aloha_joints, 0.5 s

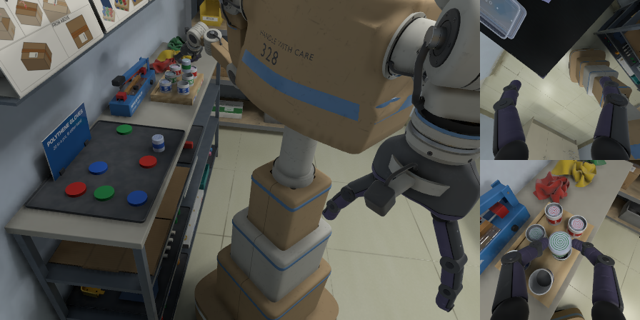R joints -18 7 97 101 -18 -64 124, -103 -766 151, -17 -68 -71, -97 24 -1, 34, tips 0 -26 146, 0 25 146. L joints -19 147 18 107 -58 45 -130, 348 397 419, 0 0 -100, 0 -100 0, 126, tips 0 75 146, 0 -74 147. Torso joints 660. Base. Camera 638 462 722, -53 -58 -62, -77 63 6
[-0.338, 2.560, 0.313, 1.860, -1.007, 0.792, -2.270, 1.00, 0.000, 0.075, 0.146, 0.000, -0.074, 0.147, -0.315, 0.120, 1.696, 1.766, -0.320, -1.121, 2.157, 0.27, 0.000, -0.026, 0.146, 0.000, 0.025, 0.146, 0.660, 0.000, 0.000, 0.000]

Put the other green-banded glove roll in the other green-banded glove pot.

[-0.338, 2.561, 0.313, 1.860, -1.008, 0.791, -2.269, 1.00, 0.000, 0.075, 0.146, 0.000, -0.074, 0.147, -0.322, 0.122, 1.698, 1.746, -0.314, -1.103, 2.150, 0.15, 0.000, -0.015, 0.143, 0.000, 0.009, 0.141, 0.660, 0.000, 0.000, 0.000]
